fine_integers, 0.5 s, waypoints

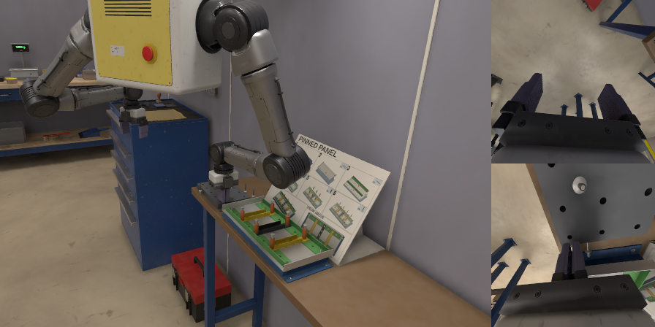R 248 -47 49, 0 0 -100, 87 -50 0, 3. L 265 411 210, 0 0 -100, 0 -100 0, 94. Base. Camera -724 -710 625, 81 48 -35, 52 -85 3
24836,-4716,4897,-27179,-15734,34,313,26456,41057,21045,31414,6,-4,9400,0,0,0

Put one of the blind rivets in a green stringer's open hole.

24265,-6192,9550,-27173,-15734,22,0,26447,41068,21063,31414,6,-5,9400,-3,0,-1
